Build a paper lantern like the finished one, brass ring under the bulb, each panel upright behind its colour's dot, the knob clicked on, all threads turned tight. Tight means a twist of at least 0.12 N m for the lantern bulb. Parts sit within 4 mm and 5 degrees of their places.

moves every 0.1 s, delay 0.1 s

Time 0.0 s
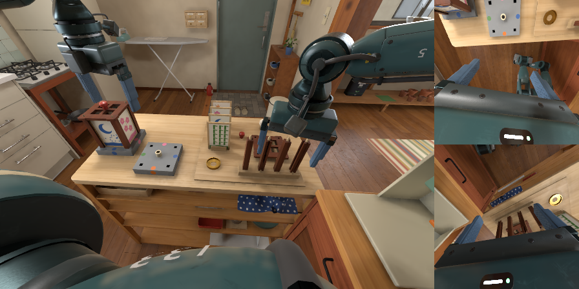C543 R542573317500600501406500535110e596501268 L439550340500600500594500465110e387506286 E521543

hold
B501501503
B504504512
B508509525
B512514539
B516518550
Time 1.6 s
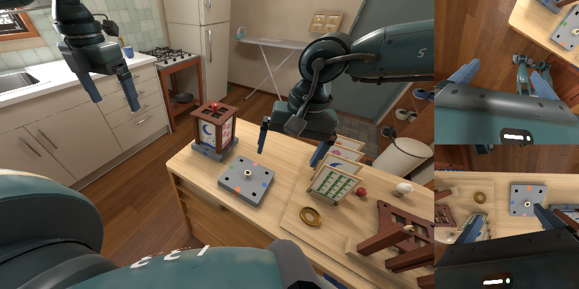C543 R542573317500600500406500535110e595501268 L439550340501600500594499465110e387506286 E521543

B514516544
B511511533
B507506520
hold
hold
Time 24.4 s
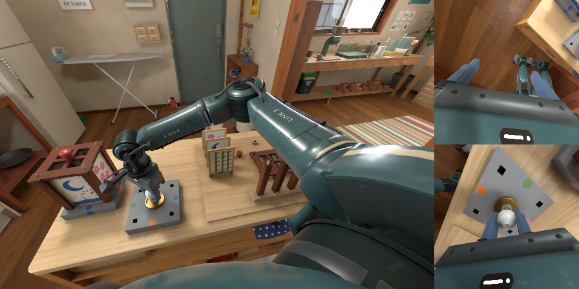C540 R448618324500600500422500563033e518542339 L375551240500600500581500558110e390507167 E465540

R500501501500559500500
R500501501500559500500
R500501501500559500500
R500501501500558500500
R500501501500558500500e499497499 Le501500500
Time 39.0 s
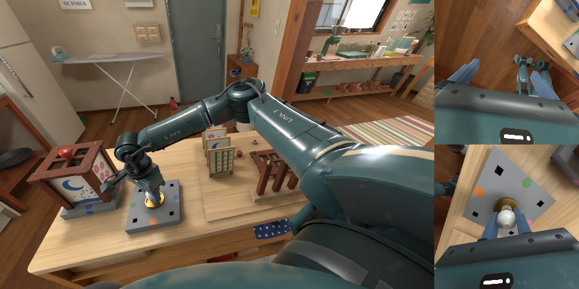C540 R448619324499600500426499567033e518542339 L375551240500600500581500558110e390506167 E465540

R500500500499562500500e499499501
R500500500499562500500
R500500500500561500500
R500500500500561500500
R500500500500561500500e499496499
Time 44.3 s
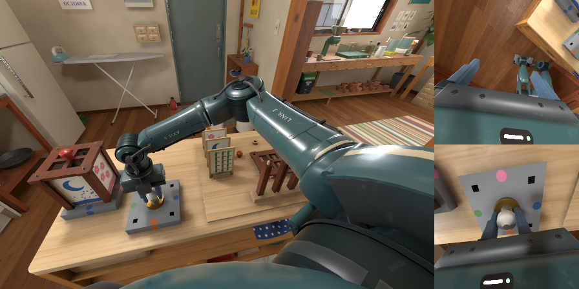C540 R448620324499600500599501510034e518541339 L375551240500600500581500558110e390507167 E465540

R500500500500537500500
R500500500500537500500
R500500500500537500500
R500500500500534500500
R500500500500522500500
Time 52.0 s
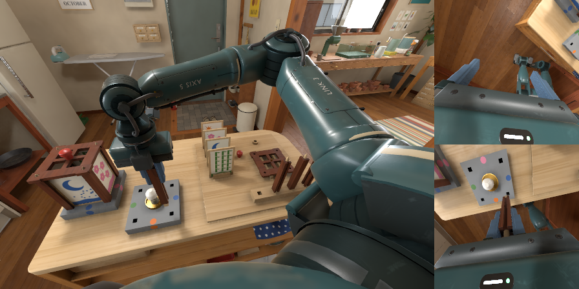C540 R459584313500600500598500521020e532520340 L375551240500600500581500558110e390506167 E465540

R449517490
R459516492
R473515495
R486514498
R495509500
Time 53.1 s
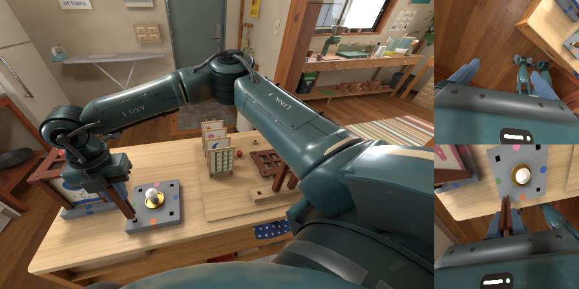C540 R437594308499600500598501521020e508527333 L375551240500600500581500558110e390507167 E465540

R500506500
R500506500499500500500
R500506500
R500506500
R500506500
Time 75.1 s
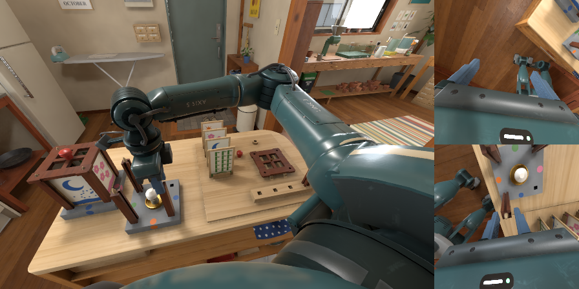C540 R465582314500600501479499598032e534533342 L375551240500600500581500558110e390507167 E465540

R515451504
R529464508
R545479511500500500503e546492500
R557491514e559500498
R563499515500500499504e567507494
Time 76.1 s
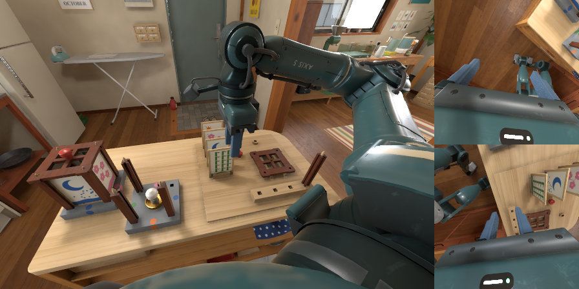C540 R517567326499600501479499598038e589534330 L375551240500600500581500558110e390507167 E465540

R565506515
R565506515
R565507515
R564508515e533514447
R564511515e526511448
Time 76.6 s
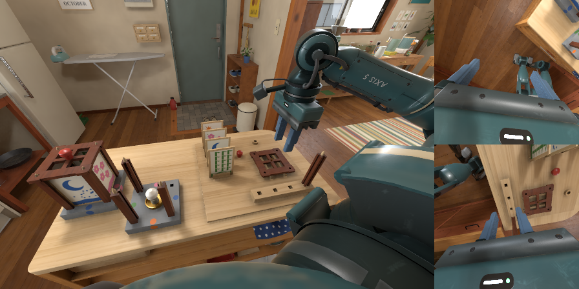C540 R547570333499600501479499598038e610541308 L375551240500600500581500558110e390507167 E465540

R564515515499500500500e522500448
R558518513e516485452 Le500498500
R551518511e510480461
R538515509e505486475
R524513507501500499500e503494485
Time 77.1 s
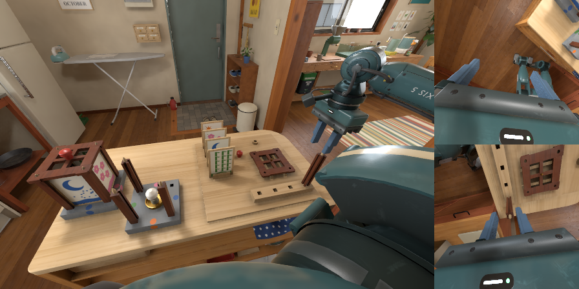C540 R577578340499600499479501598038e621539282 L375551240500600500581500558110e390507167 E465540

R513510503e501498493
R505505501e500499498
hold
hold
hold
R499512501500500500497
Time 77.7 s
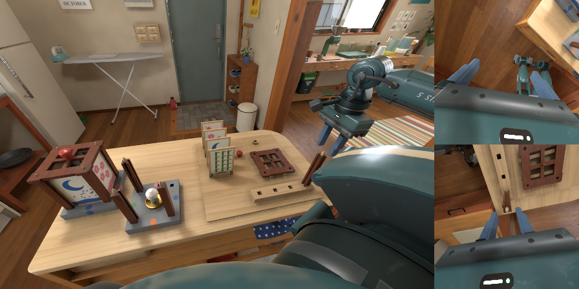C540 R582581341500600500479500598038e621537278 L375551240500600500581500558110e390506167 E465540

R499525501500501500494
R500533500
R501535500
R501531500
R500525500e500502501
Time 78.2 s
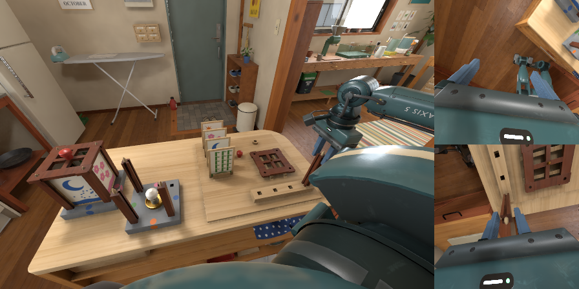C540 R582596342500600500480500598032e621536278 L375551240500600500581500558110e390506167 E465540

R500514500
R500504500500500500497
hold
R500500500500500500485
hold
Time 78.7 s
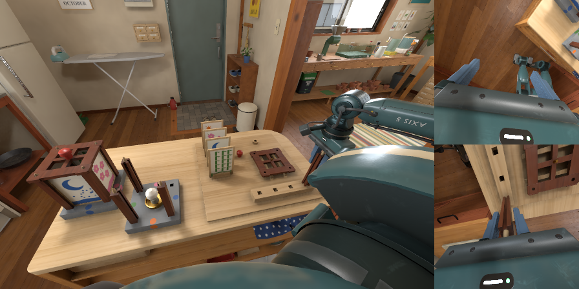C540 R582600342500600500480500598025e621536279 L375550240500600500581500558110e390506167 E465540

hold
hold
R500500500500500500493
R500500500500500500504
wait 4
R500489500
R499476500
R495464500
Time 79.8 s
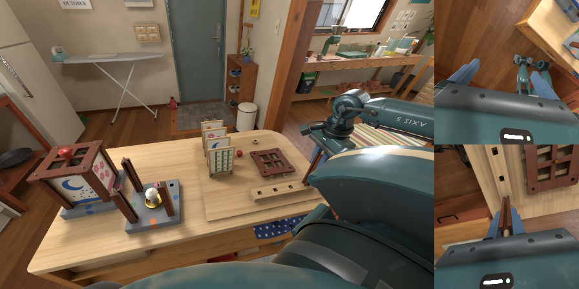C540 R582597342500600500480500598020e621536278 L375550240500600500581500558110e390506167 E465540

R489458500e499502507
R476461500e497505518
R462470499
R449481499
R441488498
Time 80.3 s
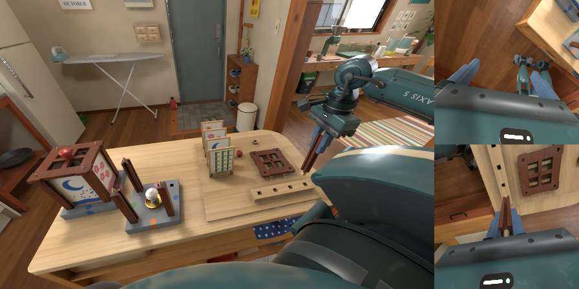C540 R570579341500600500480500598020e619537289 L375551240500600500581500558110e390506167 E465540

R437493498
R437496498
R436499498
R436502498
R436503499
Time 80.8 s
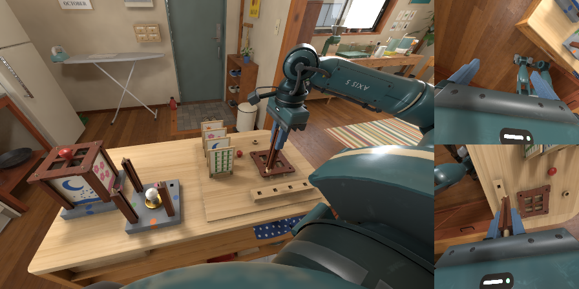C540 R540576340500600500480500598020e607540313 L375551240500600500581500558110e390506167 E465540

R436504499e449506546
R436504499501499501500e445503540
R436503499
R436504499
R436504500
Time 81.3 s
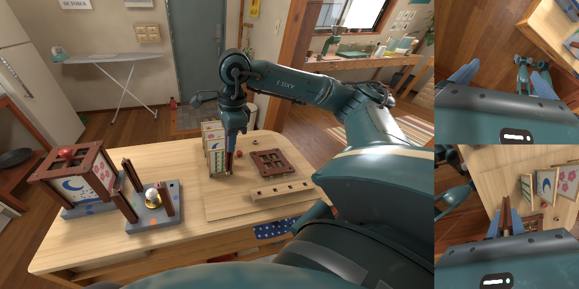C540 R503578340500600500479500598020e572543339 L375551240500600500581500558110e390506167 E465540

R436507500e440495516
R437509500e442490511
R440512502
R444516503
R456520503
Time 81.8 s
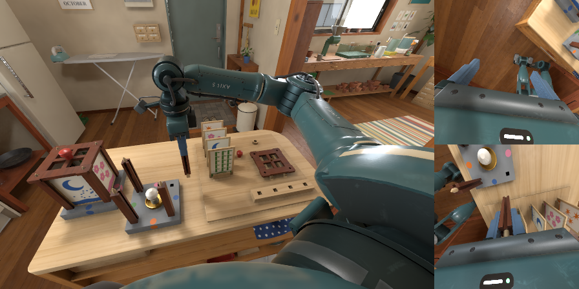C540 R470583340500600500479500598020e541542344 L375551240500600500581500558110e390506167 E465540

R470522502
R485522502
R495519501
R499512501
hold
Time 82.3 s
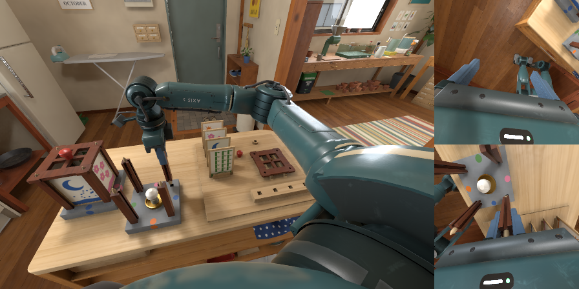C540 R458593340500600500479500598020e533546343 L375551240500600500581500558110e390506167 E465540

hold
hold
R501501500
R501503500
R501505500501500499500
R501506500
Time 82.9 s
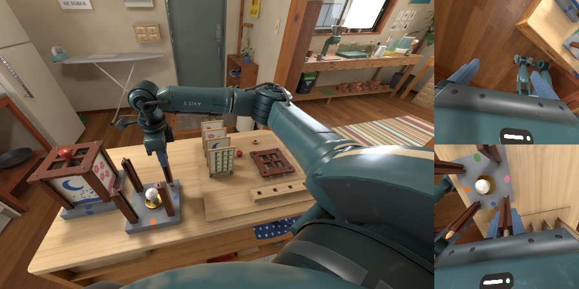C540 R459595341500600501479499598020e534547343 L375551240500600500581500558110e390506167 E465540

R500506500500500500500
R500505500
R500505500
R500505500
R500506500
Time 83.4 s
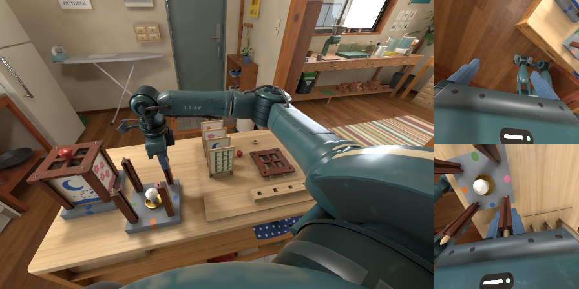C540 R459598340500600501479499598020e534548343 L375551240500600500581500558110e390506167 E465540

R500506500
R500506500
R500505500
R500504500
hold
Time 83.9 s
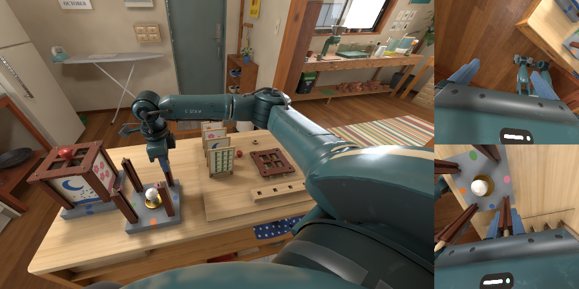C540 R459601341500600501479499598020e534550342 L375551240500600500581500558110e390506167 E465540

R500501500
hold
hold
R500501500500500500512
hold
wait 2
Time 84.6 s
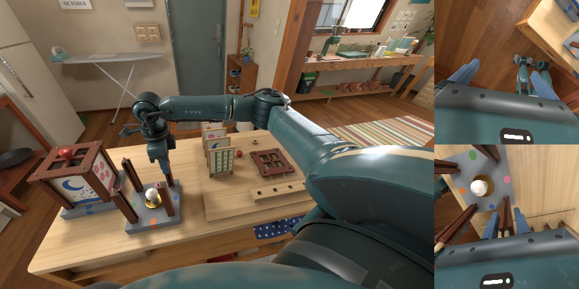C540 R459601341500600501479499598032e534550342 L375551240500600500581500558110e390506167 E465540

R500493500
R500483500
R500468500
R500455500
R501449502
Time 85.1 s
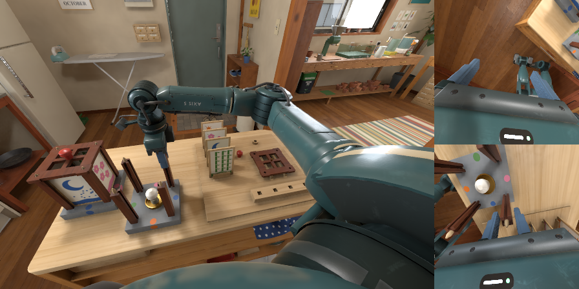C540 R459589341500600501479499598032e533544343 L375551240500600500581500558110e390506167 E465540

R503452505
R510464513e507476500
R520480523
R529495535500500500503
R535505544
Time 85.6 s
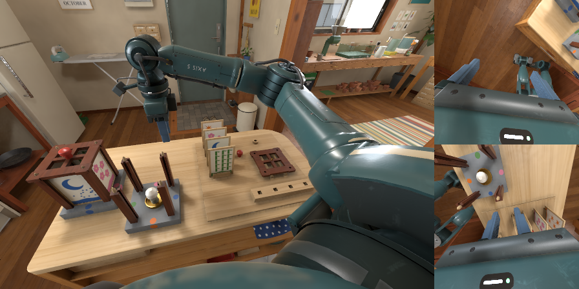C540 R467572350500600501479499598035e540535343 L375550240500600500581500558110e390506167 E465540

R537512548
R538515550
R538516549499500499500
R537515548
R535517544
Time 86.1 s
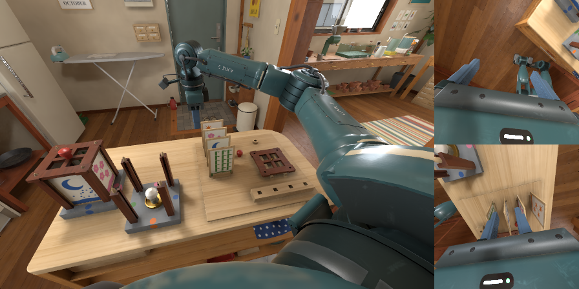C540 R484579373500600500479500598035e551538343 L375550240500600500581500558110e390506167 E465540

R533520539
R525520528
R516518516
R507513507
R502506502
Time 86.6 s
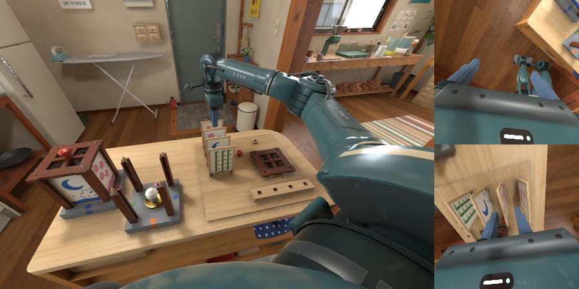C540 R497588388500600500479500598035e556542343 L375550240500600500581500558110e390506167 E465540

hold
hold
hold
R501505495
R502512490500500500491
R502520491
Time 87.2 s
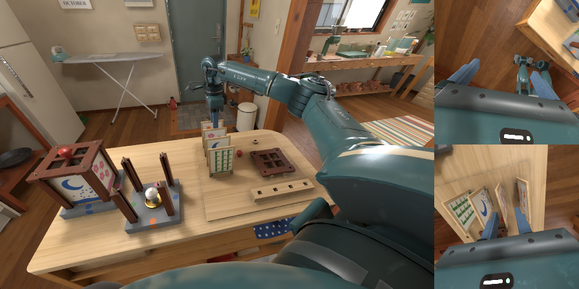C540 R498591387500600500479500598035e558543343 L375550240500600500581500558110e390506167 E465540

R501524495500500500482
R501523497
R501518498
R500510499
hold
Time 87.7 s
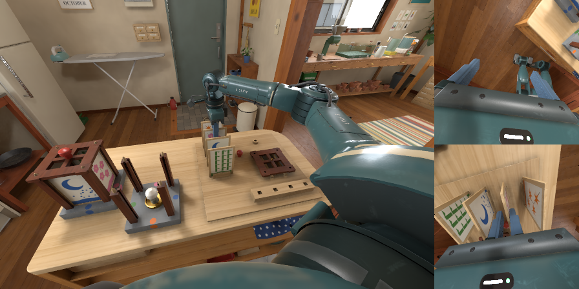C540 R498601385500600500479500598014e560547342 L375550240500600500581500558110e390506167 E465540

hold
R500500500500500500486
hold
hold
hold
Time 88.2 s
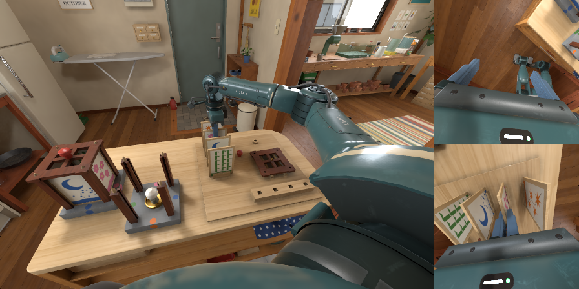C540 R498601385500600500479500598004e560547342 L375550240500600500581500558110e390506167 E465540

hold
hold
R500488500
R498475499
R491463497
R481459493
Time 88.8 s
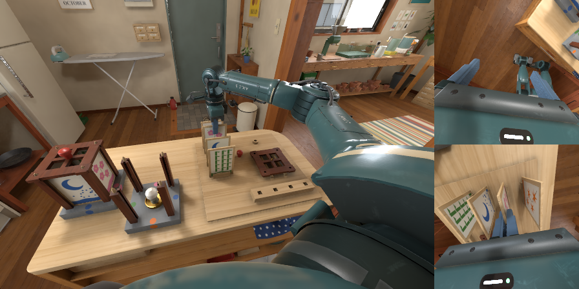C540 R498595385500600500479500598004e560546342 L375550240500600500581500558110e390506167 E465540

R468457488e476481503
R457459481e467479503
R453464475
R454468469500500501500
R457468464e469481498
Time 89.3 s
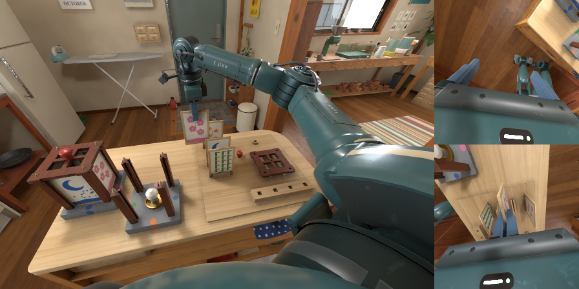C540 R476573373500600500479500598004e543535343 L375551240500600500581500558110e390506167 E465540

R460468459e473475495
R462469457e472471493
R462471455500500500500e472471490
R463475455e471474488
R465479456e470477486
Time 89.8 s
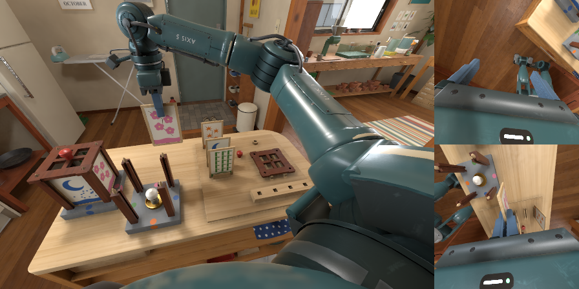C540 R456557350500600501479499598004e528521339 L375551240500600500581500558110e390506167 E465540

R470484464e474483487
R477491472
R486502483
R493510492
R498509498
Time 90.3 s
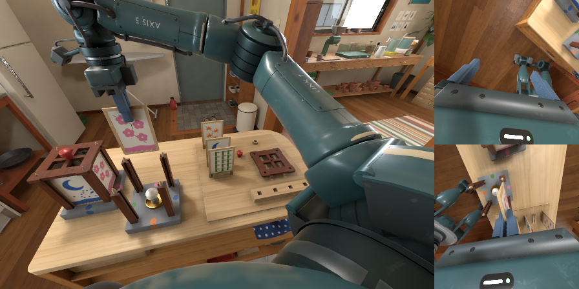C540 R445555338500600500479500598004e518517335 L375551240500600500581500558110e390506167 E465540

R500504500
hold
R500500500501500500500
hold
R500500500
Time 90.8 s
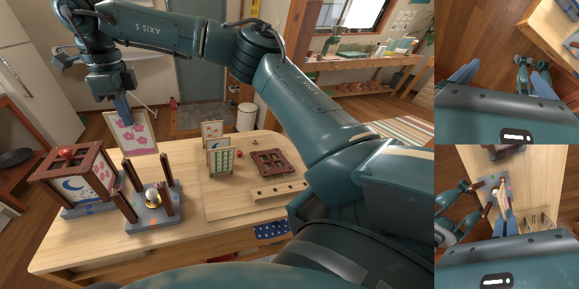C540 R445556337500600501479499598004e519518335 L375551240500600500581500558110e390506167 E465540

hold
R501502500
R502504500500500499500
R501505500
R500505500
R500505500
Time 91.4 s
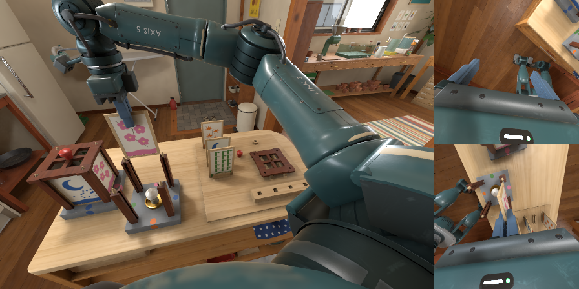C540 R445557337500600501479499598004e519518335 L375551240500600500581500558110e390506167 E465540

R500505500
R500505500
R500505500
R500505500
R500505500
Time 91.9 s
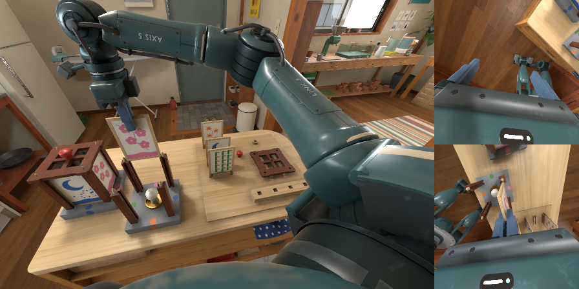C540 R445560337500600501479499598004e519520336 L375551240500600500581500558110e390506167 E465540

hold
hold
hold
R500511500
R500524500
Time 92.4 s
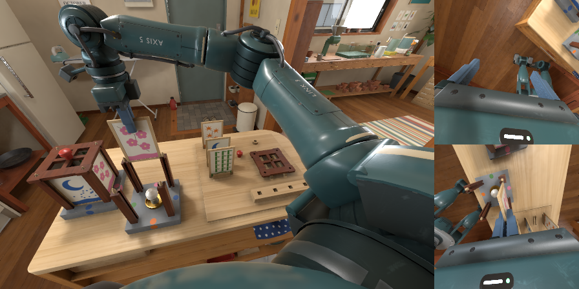C540 R445561337500600501479499598004e519521336 L375551240500600500581500558110e390506167 E465540

R500536500
R501542500
R501545500
R500545500
R500541500
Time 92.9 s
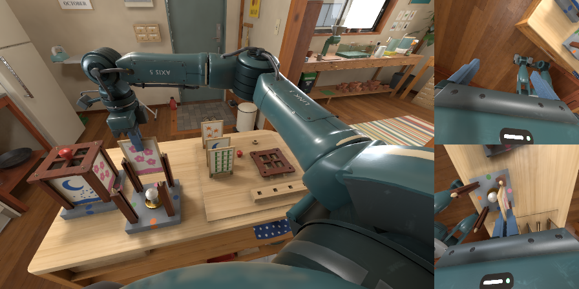C540 R446582337501600501479499598004e520531339 L375551240500600500581500558110e390506167 E465540

R500537500
R500527500
R500517499
hold
R500502500
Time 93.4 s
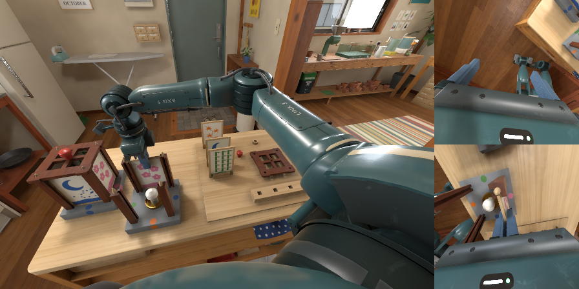C540 R445596337500600501479499598004e520537340 L375551240500600500581500558110e390506167 E465540

hold
hold
R500501500500500500512
hold
hold
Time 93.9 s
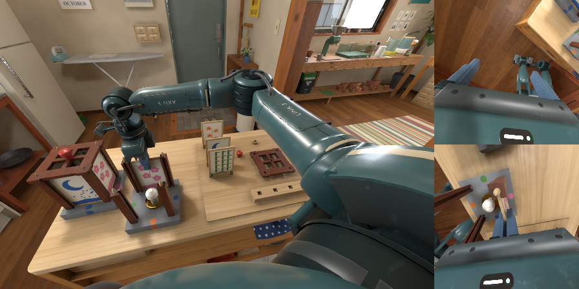C540 R445597337500600501479499598010e520538340 L375551240500600500581500558110e390506167 E465540

hold
R500497500
R500488500
R500477500
R500465500
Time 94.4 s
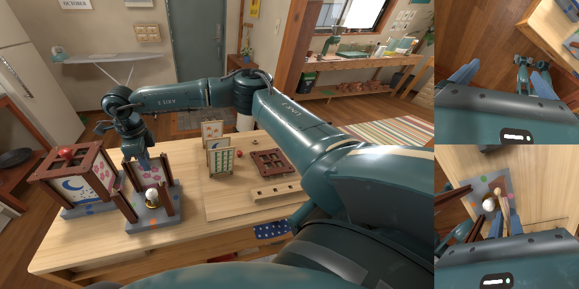C540 R445594337500600501479499598016e520535340 L375551240500600500581500558110e390506167 E465540

R502456502500500500505
R510459507
R521466515500500499512
R534480524
R543490531499500500504e541496508
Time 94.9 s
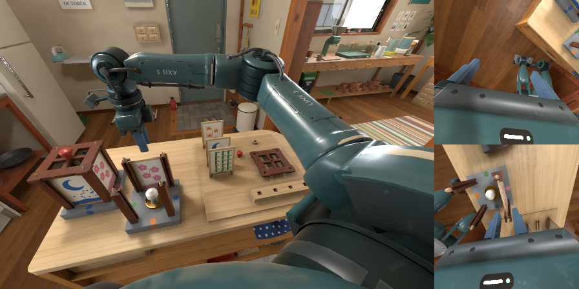C540 R452574342501600501479499598028e528527341 L375551240500600500581500558110e390506167 E465540

R548500534e545501507
R550505536500500500504e547503504
R550508536500500500500
R549509536
R548514534
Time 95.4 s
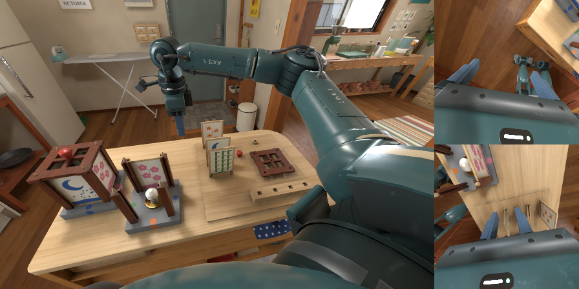C540 R477575360500600500479500598036e552529342 L375551240500600500581500558110e390506167 E465540

R547519531
R543524525
R536525517
R523521510500500500500
R513516505
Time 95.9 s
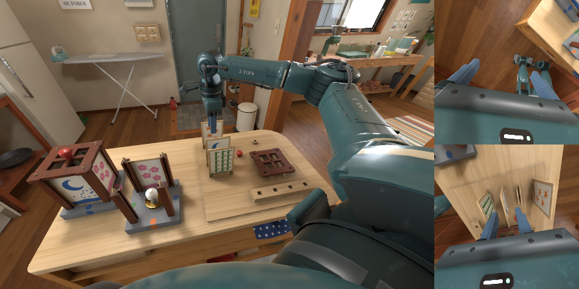C540 R499586373500600500479500598036e567536340 L375550240500600500581500558110e390506167 E465540

R504509502
hold
R499500500
hold
R500501499
R501505495
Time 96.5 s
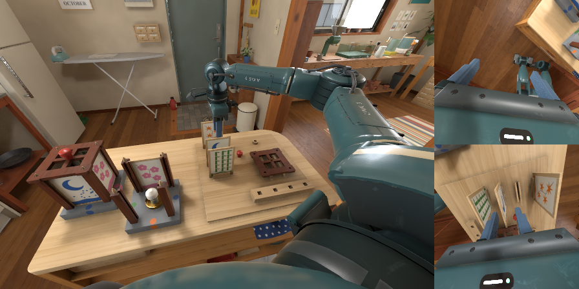C540 R501590374500600500479500598036e568537340 L375551240500600500581500558110e390506167 E465540

R502511491500500500490
R501519491
R501524495500500500478
R501523497
R501518497
